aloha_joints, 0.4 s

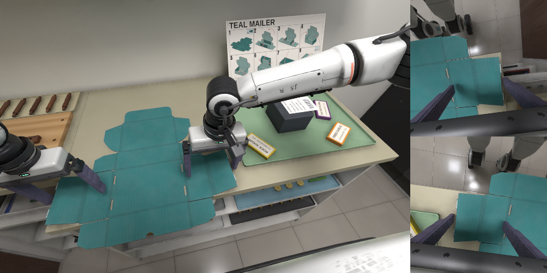R joints 96 30 -111 108 -90 68 -103, 409 -92 873, 0 5 -100, 0 100 5, 128. L joints 68 64 -77 113 80 -85 48, 409 287 873, 0 -5 -100, 0 100 -5, 128. Torso joints 380. Base. Head -12 50. Camera 145 -16 1344, 63 -13 -77, -21 -98 0
[1.182, 1.116, -1.343, 1.971, 1.402, -1.481, 0.842, 1.00, 1.680, 0.518, -1.938, 1.888, -1.565, 1.193, -1.792, 1.00, 0.380, 0.000, 0.000, 0.000, -0.207, 0.873]

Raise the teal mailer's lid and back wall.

[1.204, 1.131, -1.247, 1.789, 1.607, -1.487, 0.927, 0.69, 1.710, 0.646, -1.858, 1.979, -1.464, 1.172, -1.581, 0.86, 0.380, 0.000, 0.000, 0.000, -0.205, 0.872]
